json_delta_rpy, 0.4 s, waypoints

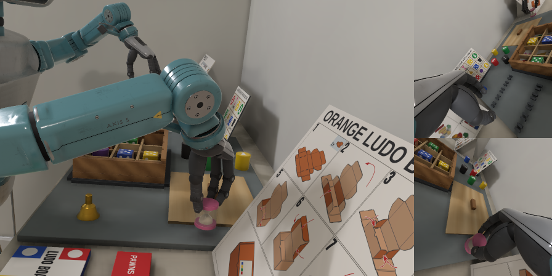R 630 -328 79, 0 0 -100, 60 80 0, 31, tips 15 23 124, 21 69 125, 4 69 125. L 456 319 184, 0 -1 -100, -94 34 0, 43, tips 15 -18 124, 21 -76 125, 4 -76 125. Base. Camera 557 -915 347, 10 96 -26, 99 -8 10

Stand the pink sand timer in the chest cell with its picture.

{"right": {"position": {"x": -10.7, "y": 32.8, "z": 75.3}, "rotation": {"roll": 0.1, "pitch": -0.1, "yaw": 3.6}, "grip": 0.17, "thumb": {"thumb_x": 1.0, "thumb_y": 11.0, "thumb_z": -2.0}, "index": {"index_x": -0.5, "index_y": -8.0, "index_z": -2.0}, "middle": {"middle_x": 0.2, "middle_y": -4.7, "middle_z": -1.3}}, "left": {"position": {"x": -0.3, "y": 0.2, "z": 0.1}, "thumb": {"thumb_x": 0.1, "thumb_y": -0.4, "thumb_z": 0.0}, "index": {"index_x": 0.0, "index_y": 0.3, "index_z": 0.0}, "middle": {"middle_x": 0.0, "middle_y": -0.1, "middle_z": 0.0}}, "base": {"forward": -0.1, "left": 0.1, "turn_left": 0.0}}
